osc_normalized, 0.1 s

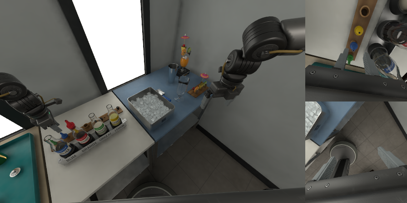R 450 -310 281, 0 0 -100, 9 -100 0, 110. L 457 492 133, -1 0 -100, -75 -66 0, 40. Base. Camera 129 -4 667, 68 -4 -74, -5 -100 0

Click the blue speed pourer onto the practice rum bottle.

[0.000, 0.000, 0.000, 0.000, 0.000, 0.000, -1.00, -0.002, 0.015, -0.028, 0.000, 0.000, 0.000, 0.28, 0.000, 0.000, 0.000]
